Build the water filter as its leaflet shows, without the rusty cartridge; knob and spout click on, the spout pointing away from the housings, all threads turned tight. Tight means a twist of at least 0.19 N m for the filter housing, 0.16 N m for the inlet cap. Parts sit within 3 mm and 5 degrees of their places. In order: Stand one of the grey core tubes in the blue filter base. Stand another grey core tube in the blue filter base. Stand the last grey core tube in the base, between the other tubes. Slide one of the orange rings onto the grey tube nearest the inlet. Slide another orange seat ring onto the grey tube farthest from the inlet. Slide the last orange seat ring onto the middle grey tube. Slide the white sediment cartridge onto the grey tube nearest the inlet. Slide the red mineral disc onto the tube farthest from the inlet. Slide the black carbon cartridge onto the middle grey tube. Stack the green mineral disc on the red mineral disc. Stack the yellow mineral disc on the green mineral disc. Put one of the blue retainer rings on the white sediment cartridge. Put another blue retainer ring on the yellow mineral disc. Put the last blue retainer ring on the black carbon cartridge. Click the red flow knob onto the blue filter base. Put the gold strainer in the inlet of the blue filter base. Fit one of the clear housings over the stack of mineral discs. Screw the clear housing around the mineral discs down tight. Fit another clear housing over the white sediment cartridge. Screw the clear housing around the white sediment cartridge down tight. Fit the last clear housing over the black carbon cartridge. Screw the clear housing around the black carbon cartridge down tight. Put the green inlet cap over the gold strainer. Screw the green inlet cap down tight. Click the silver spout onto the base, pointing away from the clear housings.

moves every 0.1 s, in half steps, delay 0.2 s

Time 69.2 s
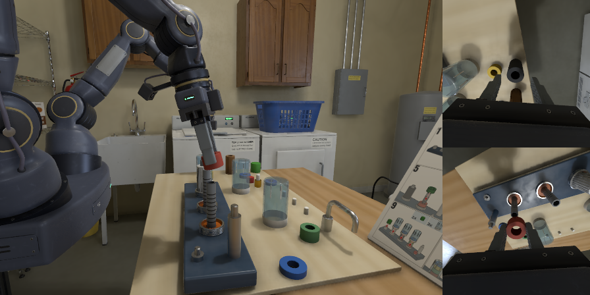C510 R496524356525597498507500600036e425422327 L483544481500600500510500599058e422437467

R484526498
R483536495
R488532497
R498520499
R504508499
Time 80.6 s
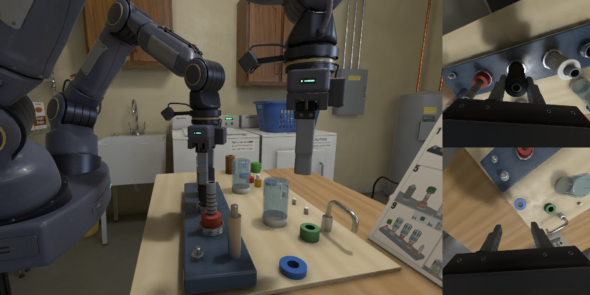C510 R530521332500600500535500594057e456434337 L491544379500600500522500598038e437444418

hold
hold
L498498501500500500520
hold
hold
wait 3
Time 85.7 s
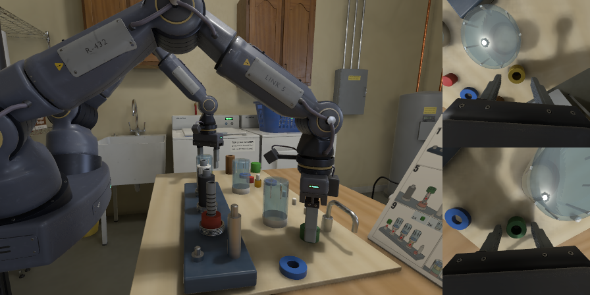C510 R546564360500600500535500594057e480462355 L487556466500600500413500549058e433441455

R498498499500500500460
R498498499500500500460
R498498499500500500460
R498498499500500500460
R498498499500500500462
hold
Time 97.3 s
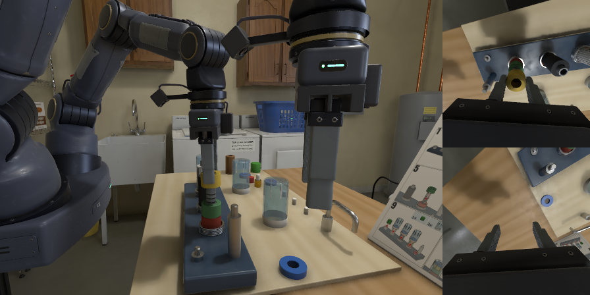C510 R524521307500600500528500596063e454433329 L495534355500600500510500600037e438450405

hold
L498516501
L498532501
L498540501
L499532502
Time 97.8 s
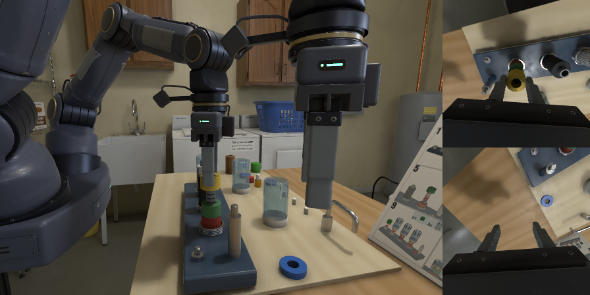C510 R524521307500600500528500596063e454433329 L494536355500600500510500600037e439451405

L498520501
hold
L498498501
hold
L498498501500500500526
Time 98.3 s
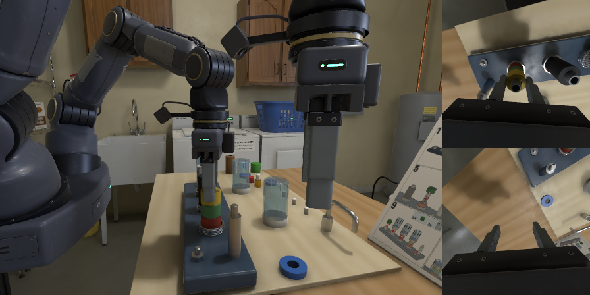C510 R524521307500600500528500596063e454433329 L495542355500600500510500600037e440453404

hold
hold
hold
hold
hold
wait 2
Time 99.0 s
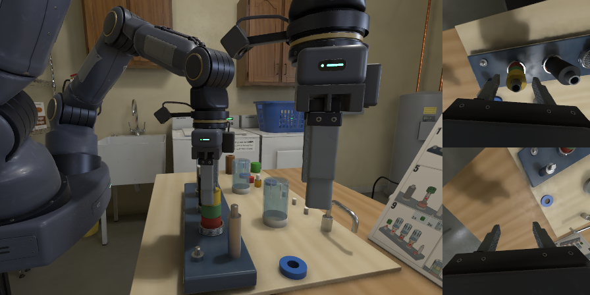C510 R524521307500600500528500596063e454433329 L495542355500600500510500600063e440453404

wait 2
L498494501
L498470501
L500440506501500498500
L507412521
R498500506 L518402540499502496500
R502514523 L534428570500502494500
R506532543 L548464595500502492500
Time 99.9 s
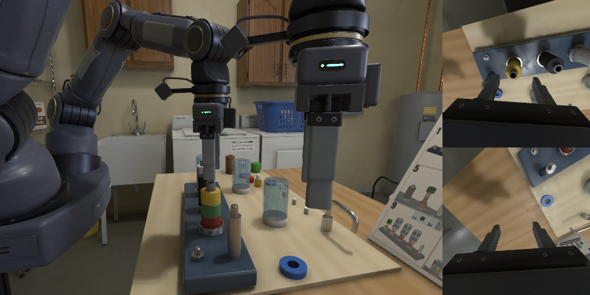C510 R524521307500600500528500596063e454433329 L497526359501600500510500599063e437447408

R510550565 L557502608498502491500
R514564583 L557522612499504489500
R514572589 L556532610499504489500
R514580589 L556532610499502489500
R512586574 L555534607499502489500
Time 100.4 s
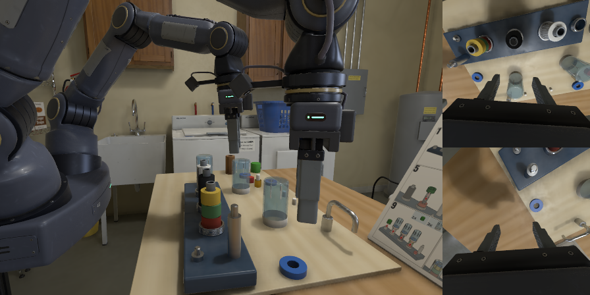C510 R527536324500600500528500596063e461437337 L511525386510600499513500599063e439444423

R507590554 L555534607499504489500
R502578530 L555532607499504489500
R500558515 L555532607499502489500
R498532506 L556534610499502489500
L555534605499502489500
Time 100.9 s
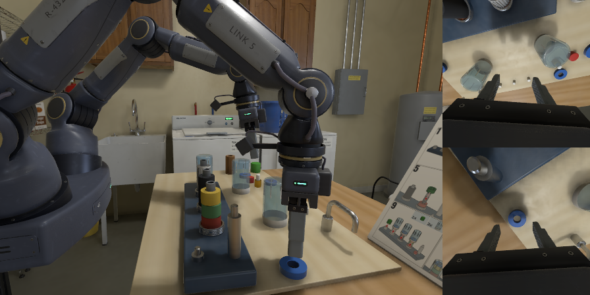C510 R530557336500600500528500596063e470447344 L526535414519598497516500599063e445449438

L555532605499502489500
L553536605499504489500
L548554595498502491500
L541572582498502491500
L526574549
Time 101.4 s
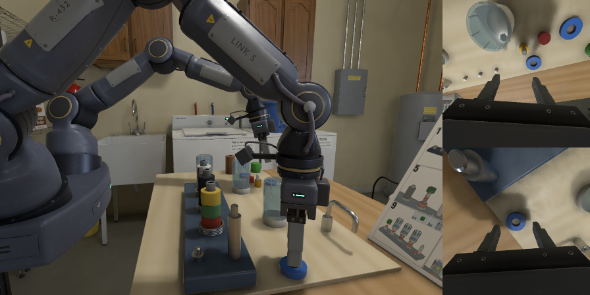C510 R530558336500600500528500596063e471447344 L541545441526596495518500598063e452461451

L510560522
L501532504
L498512501
hold
L496498499
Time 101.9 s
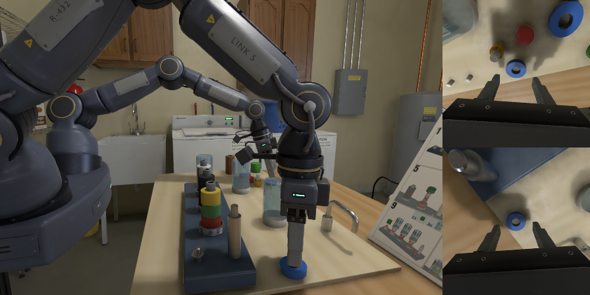C510 R530558336500600500528500596063e471447344 L545558448529596494519500598063e456470455

L496500499
L496512499
L496528499
L496534499
L498530499
L498516499501500498500
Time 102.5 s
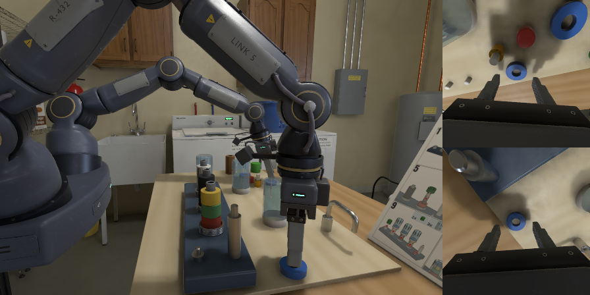C510 R530558336500600500528500596063e471447344 L544562447528596494519500598063e457472454

hold
hold
hold
hold
hold
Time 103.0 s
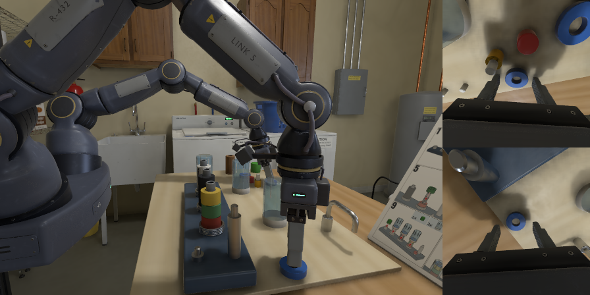C510 R530558336500600500528500596063e471447344 L544565447529596495519500598063e457473454

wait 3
L498500499500500500460
L498500499500500500460
L498498499500500500460
hold
L496498501500500500460
L496498501500500500460
L498498501500500500490
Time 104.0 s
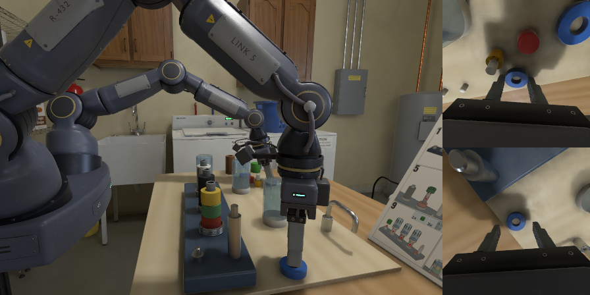C510 R530558336500600500528500596063e471447344 L544565447529596495519500598044e457473454

L498498499500500500490
L498482499500500500490
L498452499
L494416498
L488388492499500498500
L471380479499502496500
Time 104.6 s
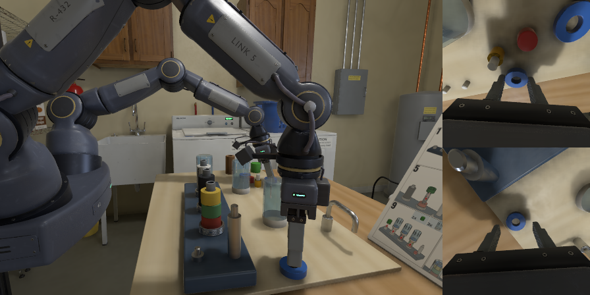C510 R530558336500600500528500596063e471447344 L544559447529596495519500598044e455468454

L451388461497504495500
L429414442498504493500
L412444431498504491500
L402466422497506489500
L400478421497506489500
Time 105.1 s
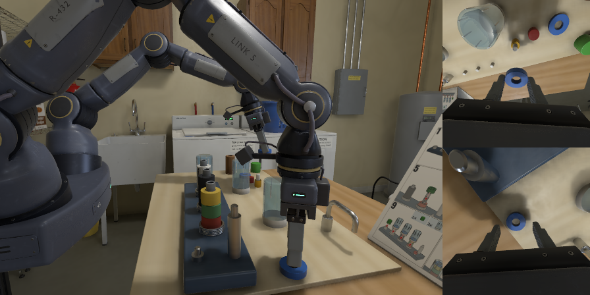C510 R530558336500600500528500596063e471447344 L533533437534594493521500598044e439445452

L398484419497506489500
L396486418497506489500
L395486416495506488500
L398484419495506488500
L408486428497506489500
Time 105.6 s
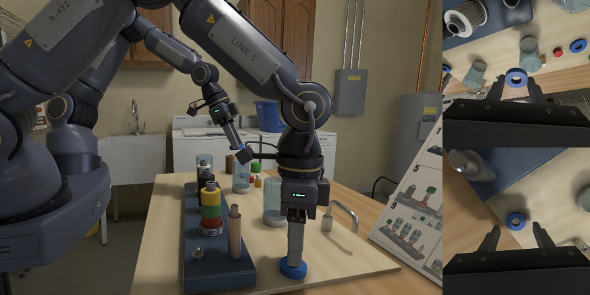C510 R530558336500600500528500596063e471447344 L507528416544589488526500597044e419429445

L430490445498506491500
L454494464
L479498486
hold
hold
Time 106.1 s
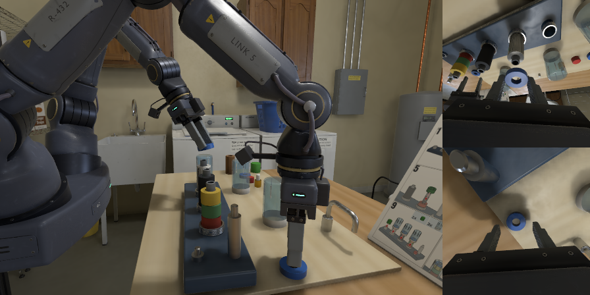C510 R530558336500600500528500596063e471447344 L489525402550585485530500595044e407424439

hold
L491516502
L486534504499500498500
L486536504
L493524502
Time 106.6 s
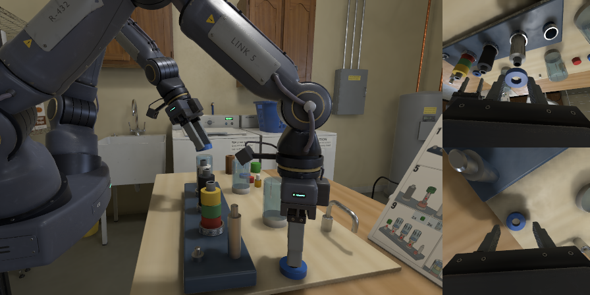C510 R530558336500600500528500596063e471447344 L488528402550585484530500595044e409424437

L502514499
L507506498501500502500
L506504500506500514500
L500506500509500527500
L498508501509500534500
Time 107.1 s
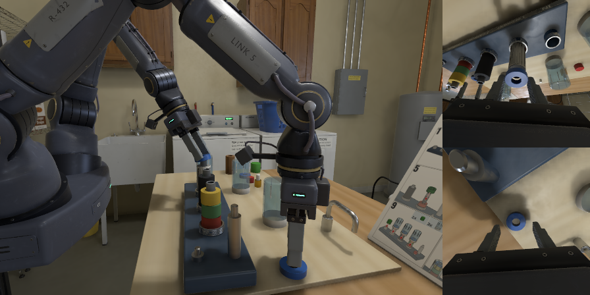C510 R530558336500600500528500596063e471447344 L488533402549586485530500595044e412425435

L496506501508500529500
L496504499505500518500
hold
hold
hold
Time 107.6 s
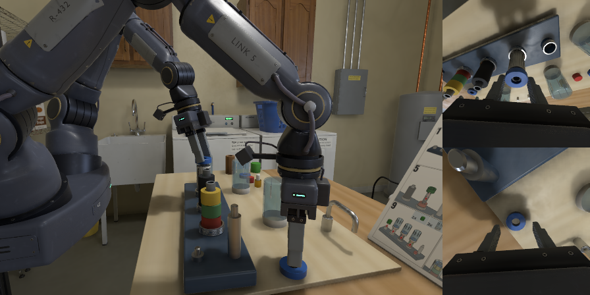C510 R530558336500600500528500596063e471447344 L488535402528595491530500595044e420429438

L498506501
L498512501
L498510501
hold
hold
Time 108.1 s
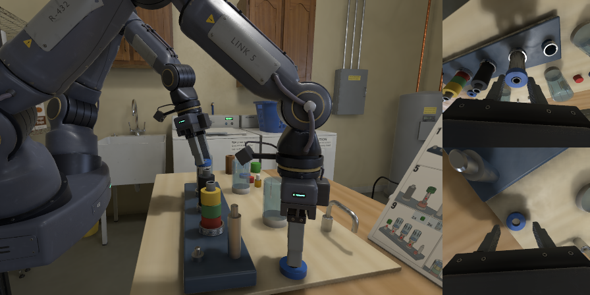C510 R530558336500600500528500596063e471447344 L488537402528595491530500595044e421429438

R498516499 L498498501500500500519
R498534499
R500540500e520526510
R500532500
R498518501
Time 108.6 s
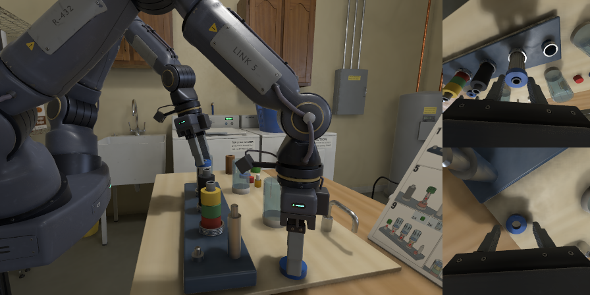C510 R530564336500600500528500596063e474451345 L488537402528595491530500595044e421429438

hold
hold
hold
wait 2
R498498499500500500460 L499474502500502500500
R498500499500500500460 L502452509
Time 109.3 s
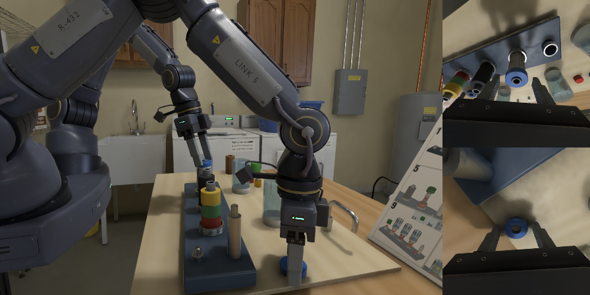C510 R530566336500600500528500596063e475452345 L488537402528595491530500595063e421429438

R498498501500500500460 L513454533501504502500
R498498501500500500460 L527476560502506507500
R499498502498500499490 L542496585503508511500
R498498501498500499490 L550506602504510514500
R498498501500500500490 L553510607504512514500
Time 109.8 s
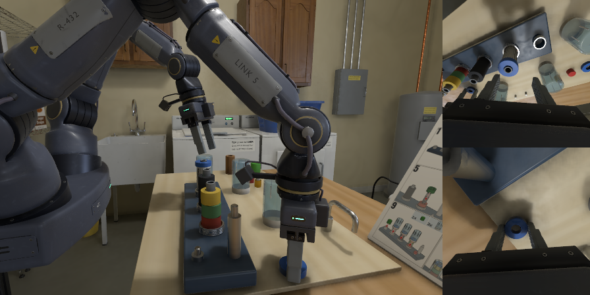C510 R530566336500600500528500596044e475452345 L493529410525596491533500594063e420430446

L553510607505512512500
L553510607507512512500
L554510609507512512500
L554512609507512512500
R498494501 L552518609507512510500
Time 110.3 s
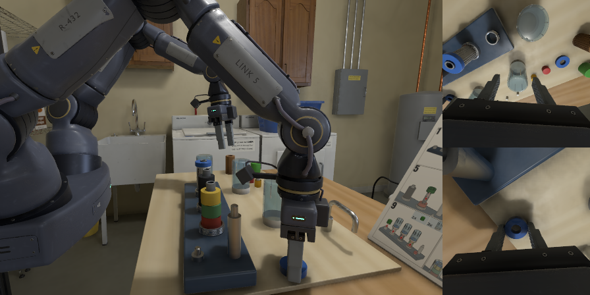C510 R530566336500600500528500596044e475452345 L507532438512599494543500590063e432440457

R498468501 L549538599507510510500
R496436501 L544560587508508509500
R493402502499498498500 L531584565505506505500
R483384508499496498500 L521598543503504503500
R463380519498494493500 L510590524
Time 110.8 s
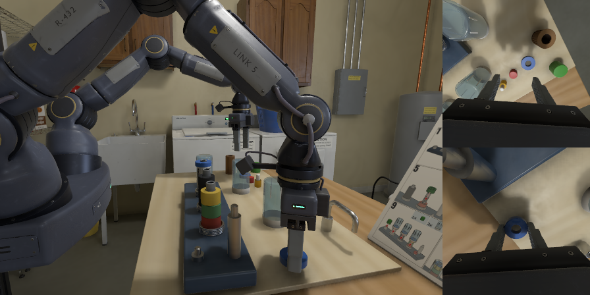C510 R530558336500600500528500596044e469445345 L520542463501600499552500586063e446458463

R441394531497490489500 L502568507502502501500
R421420544496486484500 L498534499
R409446551497484482500
R404464554497484482500
R404474554497484482500
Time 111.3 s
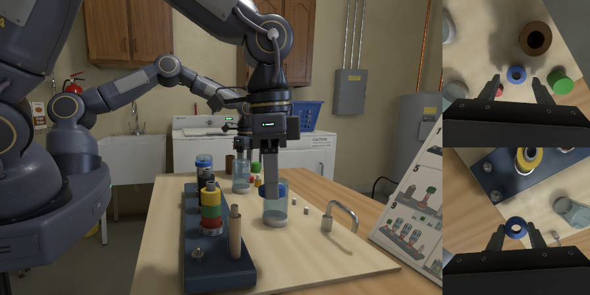C510 R516532344511599498519500598044e443427341 L522559468500600500553500585063e451467464

R420482546498486485500
R440486535499488489500
R468492518500494494500
hold
hold
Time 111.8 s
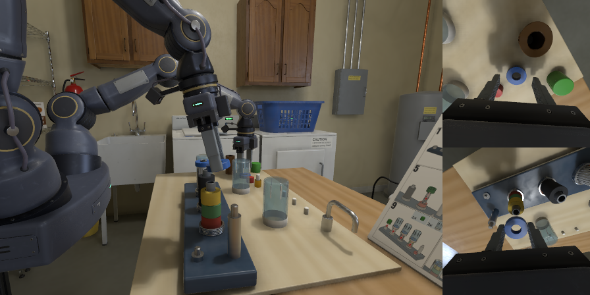C510 R497526356524597498507500600044e424421333 L522559468500600500553500585063e451467464

hold
hold
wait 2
R499498498
hold
hold
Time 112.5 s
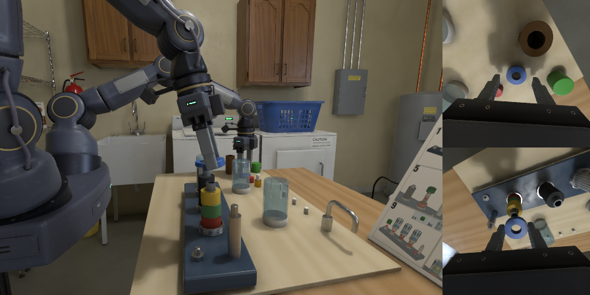C510 R496526356525597498507500600044e424421333 L522559468500600500553500585063e451467464

hold
R486518498
R478536498e507500525
R482536499
R492524500
R502514499
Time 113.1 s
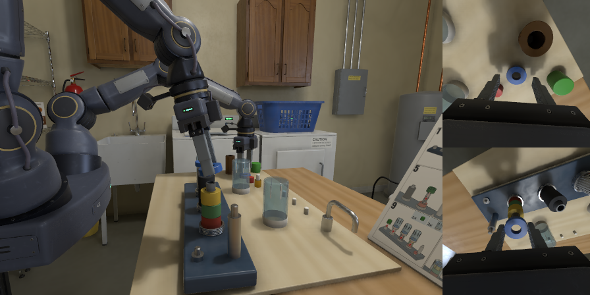C510 R494531355525597498507500600044e425421337 L522559467500600500553500585063e451467464

R506506500499500502500
R504504499500500515500
R501504498502500530500
R498506499503500534500
R496506501504500530500
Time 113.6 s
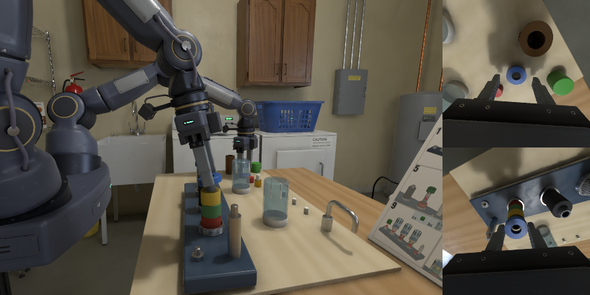C510 R495534355518598498507501600044e432422339 L522559468500600500553500585063e451467464

R495504503503500518500
R496500501502500507500
hold
R498498499
hold
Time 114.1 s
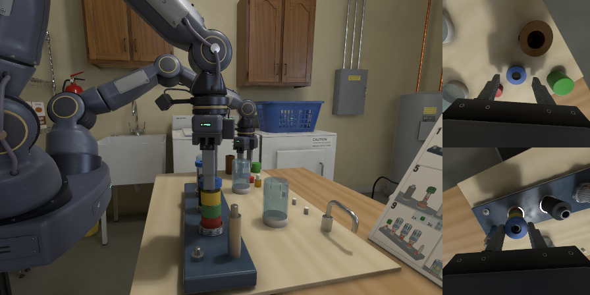C510 R495536355500600500507500600044e437424341 L522559468500600500553500585063e451467464

R498506499498500499500
R499512498
R499510498
hold
hold
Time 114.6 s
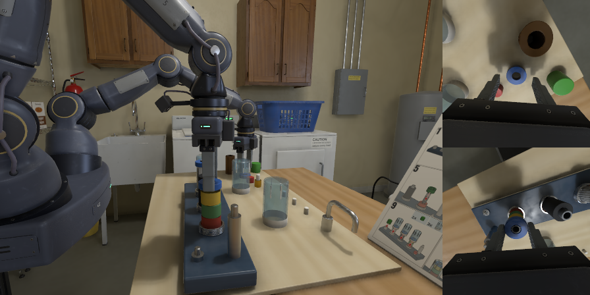C510 R495537355500600500507500600044e439425342 L522559468500600500553500585063e451467464

hold
R498498501500500500519 L500526500
L500548500
L498540499
hold
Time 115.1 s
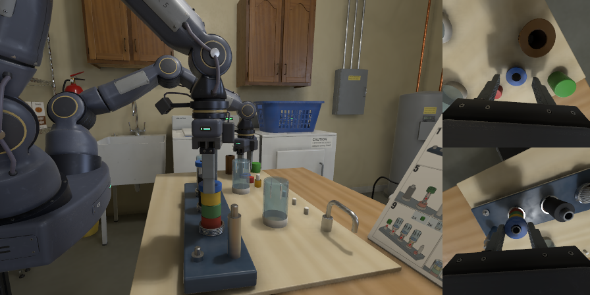C510 R495537355500600500507500600044e439425342 L523565468500600500553500585063e453470464

hold
L498498499
hold
hold
hold
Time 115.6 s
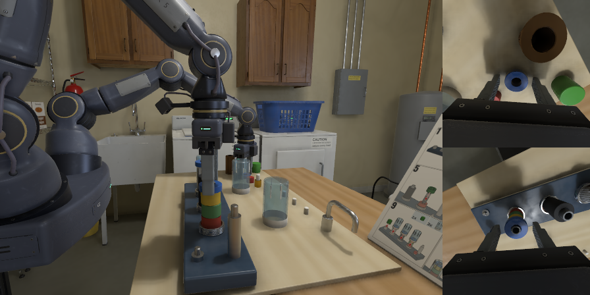C510 R495537355500600500507500600063e439425342 L523567468500600500553500585063e453471464

hold
R497476497500498500500 L498498499500500500460
R495452495500490500500 L498498499500500500460
R494446484500462500500 L498498499501500498460
R492456471500430500500
R490468462500410500500 L498498499500500500460
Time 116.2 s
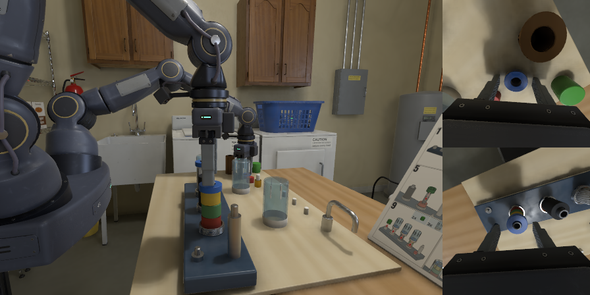C510 R494530354500600500495500600063e434423337 L523566468500600500553500585052e453471464

R489478459500404500500 L499498498500500500490
R487484459500398500500 L498498499500500500490
R487484459500400500500 L498498499500500500490
R487482459500400500500
R488484461498404499500
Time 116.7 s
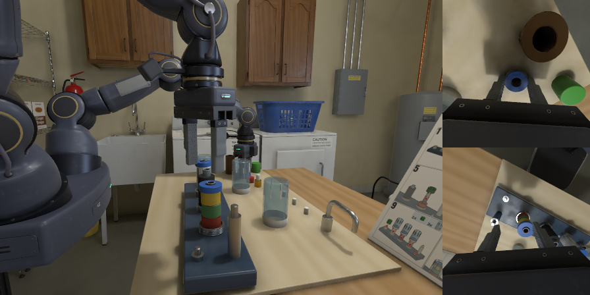C510 R492524344500600500421500561063e428423323 L523566467500600500553500585043e453471464

R488486468498420499500
R490490476500440500500 L498494501
R494494486500466500500 L498470501
L498438499
L496404493
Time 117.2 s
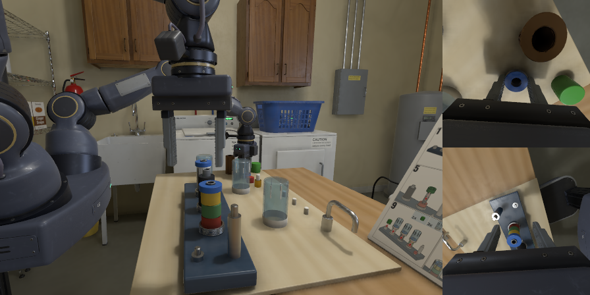C510 R490521336500600500400500503063e424424317 L523564468500600500553500585043e453470464

L492386485
L484384460499498498500
R498498501500500500500 L475398435497498495500
L466426409495498495500
L459454395495498495500
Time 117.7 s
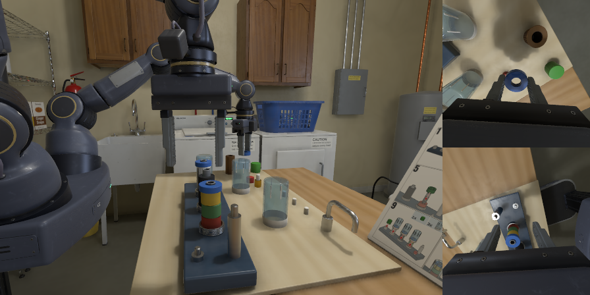C510 R490521336500600500400500503063e424424317 L520538460502600499552499585043e444454461

L458474384494496492500
L457484380494496492500
L457488382494498492500
L455488381494498492500
L457488382496496493500
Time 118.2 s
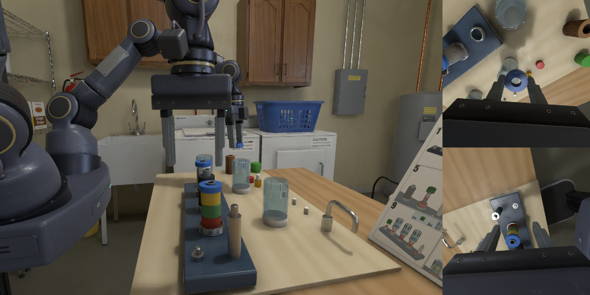C510 R490521336500600500400500502063e424424317 L510531430509599495550500587043e435441451

L457488382496496493500
L455490379494498492500
L456488384494498492500
L456488384495498490500
L459488388496498493500
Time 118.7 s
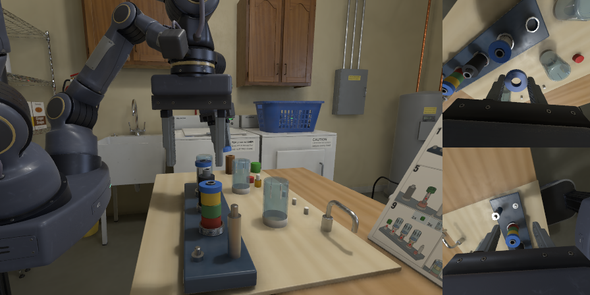C510 R490521336500600500400500502063e424424317 L499528399517598491548500588043e429434439

L466490409495498495500
L477494435495498495500
L487498467
L493498490
hold
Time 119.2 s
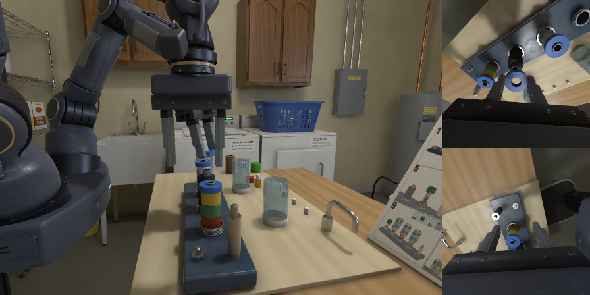C510 R490521336500600500400500502063e424424317 L492527378522597488546500589043e425432429

hold
L491518508
L488534513
L488536511
L495524505
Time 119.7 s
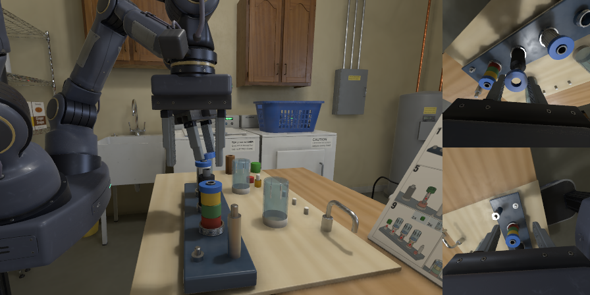C510 R490521336500600500400500502063e424424317 L491530379522597488546500589043e426433429

L502514499
L507506498501500502500
L504504499507500512500
L498504501514500525500
L496506501516500530500
